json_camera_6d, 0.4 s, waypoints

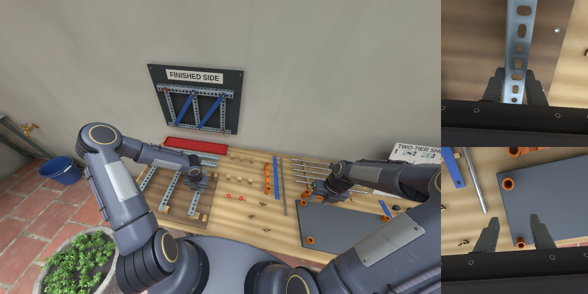R 427 235 647, 0 68 73, 96 22 -20, 44. L -116 227 778, 0 68 73, 98 15 -14, 30. Base. Camera 1593, 0 -68 -73
{"right": {"position": [0.427, 0.235, 0.647], "rotation": [0.296, -0.697, 0.653, 0.955, 0.217, -0.202], "gripper": 0.044}, "left": {"position": [-0.116, 0.227, 0.778], "rotation": [0.203, -0.715, 0.669, 0.979, 0.146, -0.142], "gripper": 0.030}, "base": [0.000, 0.000, 0.000]}

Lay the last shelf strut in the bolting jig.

{"right": {"position": [0.427, 0.235, 0.647], "rotation": [0.282, -0.700, 0.656, 0.959, 0.209, -0.189], "gripper": 0.044}, "left": {"position": [-0.115, 0.235, 0.786], "rotation": [0.197, -0.714, 0.672, 0.980, 0.144, -0.135], "gripper": 0.000}, "base": [0.000, 0.000, 0.000]}
